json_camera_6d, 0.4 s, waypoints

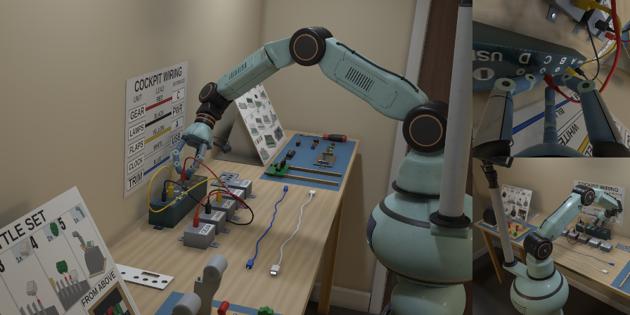R -146 39 1699, -32 87 -37, -23 -45 -86, 18, tips 0 -25 147, 12 4 145, -12 4 145. Base. Camera 636, 7 -96 -29
{"arm": {"position": [-0.146, 0.039, 1.699], "rotation": [0.916, 0.192, -0.351, -0.234, -0.454, -0.860], "gripper": 0.018, "thumb": [0.000, -0.025, 0.147], "index": [0.012, 0.004, 0.145], "middle": [-0.012, 0.004, 0.145]}, "base": [0.000, 0.000, 0.000]}

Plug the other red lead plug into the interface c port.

{"arm": {"position": [-0.150, 0.046, 1.698], "rotation": [0.916, 0.193, -0.351, -0.234, -0.454, -0.860], "gripper": 0.003, "thumb": [0.000, -0.025, 0.147], "index": [0.002, 0.003, 0.141], "middle": [-0.001, 0.004, 0.141]}, "base": [0.000, 0.000, 0.000]}
